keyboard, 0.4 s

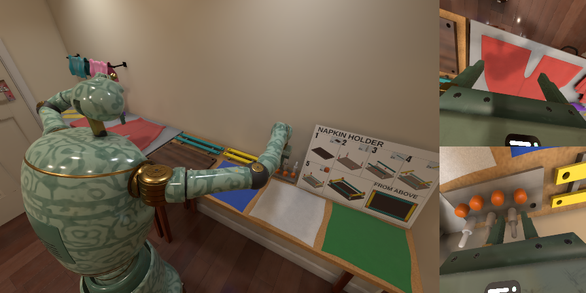R 291 639 786, 12 97 22, -86 -1 52, 33. L -574 497 980, 0 100 0, -88 0 47, 110. Base. Camera 687, 0 57 82, 100 0 0

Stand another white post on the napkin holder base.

R> d1 f9 w3
